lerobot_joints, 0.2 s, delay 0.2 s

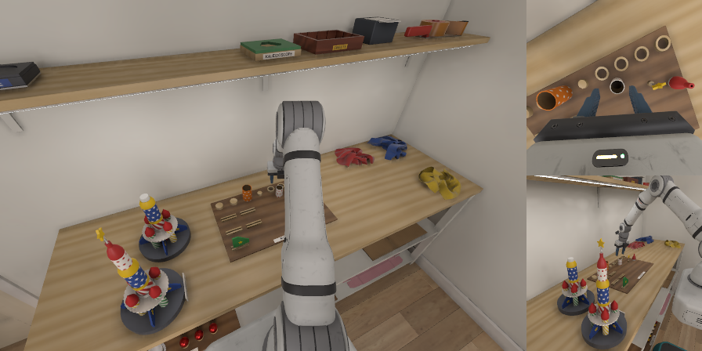R joints 24 48 89 1 28 -4, 658 -269 890, 23 -9 -97, -37 -93 0, 54. Torso joints 547. Camera 0 114 1586, 68 -31 -66, -42 -91 0
{"j1.pos": 24.4, "j2.pos": 48.3, "j3.pos": 89.4, "j4.pos": 1.3, "j5.pos": 28.1, "j6.pos": -3.6, "grip.pos": 49, "t1.pos": 546.8}

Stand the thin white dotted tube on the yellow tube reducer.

{"j1.pos": 25.2, "j2.pos": 51.0, "j3.pos": 88.7, "j4.pos": 2.5, "j5.pos": 25.6, "j6.pos": -6.7, "grip.pos": 49, "t1.pos": 546.8}
